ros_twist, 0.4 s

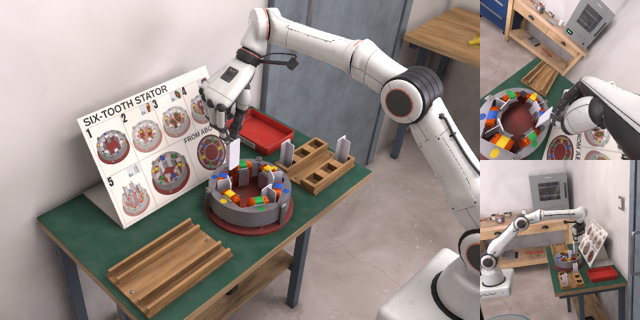R 710 166 182, 0 1 -100, -3 100 1, 0, tips 29 58 177, 30 77 177, 8 57 91, -14 53 84, -30 54 77. Base. Camera -103 924 961, 56 -56 -61, -68 -73 4

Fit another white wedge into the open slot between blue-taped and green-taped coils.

twist: {linear: {x: 0.000, y: -0.012, z: -0.015}, angular: {x: 0.08, y: 0.03, z: -0.06}}
gripper: {position: 0.000}
thumb: {thumb_x: 0.000, thumb_y: 0.000, thumb_z: 0.000}
index: {index_x: 0.000, index_y: 0.000, index_z: 0.000}
middle: {middle_x: 0.000, middle_y: 0.000, middle_z: 0.000}
ring: {ring_x: 0.000, ring_y: 0.000, ring_z: 0.000}
little: {little_x: 0.000, little_y: 0.000, little_z: 0.000}
cmd_vel: {linear: {x: 0.000, y: 0.000}, angular: {z: 0.000}}
